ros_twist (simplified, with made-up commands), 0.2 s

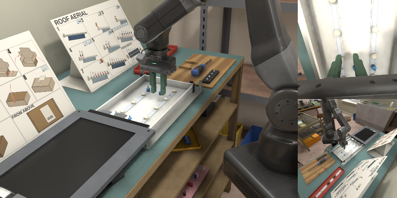R 431 222 49, 0 0 -100, 77 63 0, 25. Base. Camera -507 599 549, 83 -30 -47, -36 -93 -4

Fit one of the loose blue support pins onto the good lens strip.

twist: {linear: {x: 0.133, y: -0.079, z: 0.012}, angular: {x: 0.00, y: 0.00, z: 0.00}}
gripper: {position: 0.022}
cmd_vel: {linear: {x: 0.000, y: 0.000}, angular: {z: 0.00}}
